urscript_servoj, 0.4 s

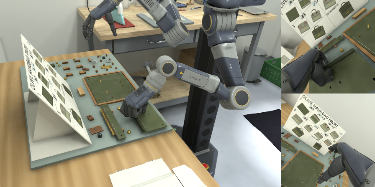R joints -69 75 47 98 -66 -98 -14, 483 -8 265, 0 0 -100, 100 0 0, 96, tips 15 -12 123, 21 106 124, 4 106 125, -13 107 122, -28 104 102. L joints 84 35 -91 117 24 -77 22, 441 250 22, 0 0 -100, -100 0 0, 9, tips 18 -30 107, 18 -65 107, 6 -43 74, -10 -40 66, -22 -39 60. Torso joints 553. Base. Camera 758 961 640, -36 -75 -55, -91 41 4
servoj([-1.2025, 1.3139, 0.8239, 1.7150, -1.1599, -1.7050, -0.2374]) # right
rq_move(0) # right
set_thumb([0.015, -0.012, 0.123]) # right
set_index([0.021, 0.106, 0.124]) # right
set_middle([0.004, 0.106, 0.125]) # right
set_ring([-0.013, 0.107, 0.122]) # right
set_little([-0.028, 0.104, 0.102]) # right
servoj([1.4623, 0.6111, -1.5935, 2.0422, 0.4112, -1.3419, 0.3910]) # left
rq_move(230) # left
set_thumb([0.018, -0.030, 0.107]) # left
set_index([0.018, -0.065, 0.107]) # left
set_middle([0.006, -0.043, 0.074]) # left
set_ring([-0.010, -0.040, 0.066]) # left
set_little([-0.022, -0.039, 0.060]) # left
set_torso([0.553])
set_base([0.000, 0.000, 0.0000])

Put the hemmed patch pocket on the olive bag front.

servoj([1.4628, 0.6105, -1.5943, 2.0419, 0.4105, -1.3413, 0.3907]) # left
rq_move(250) # left
set_thumb([0.018, -0.035, 0.107]) # left
set_index([0.018, -0.060, 0.107]) # left
set_middle([0.006, -0.043, 0.075]) # left
set_ring([-0.010, -0.040, 0.067]) # left
set_little([-0.021, -0.039, 0.060]) # left
set_base([0.000, 0.000, 0.0001])
